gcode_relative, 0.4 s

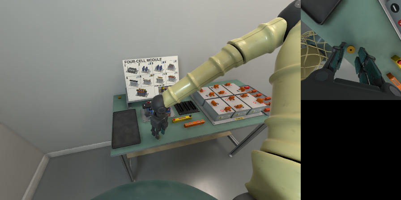R 491 -119 57, 0 -1 -100, 56 -83 1, 36. Base. Camera 134 -14 627, 75 -12 -65, -16 -99 0

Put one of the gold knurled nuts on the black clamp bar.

G91 G1 X-0.7 Y-0.6 Z-35.1 A0.8 B-0.2 C0.1 S35.5
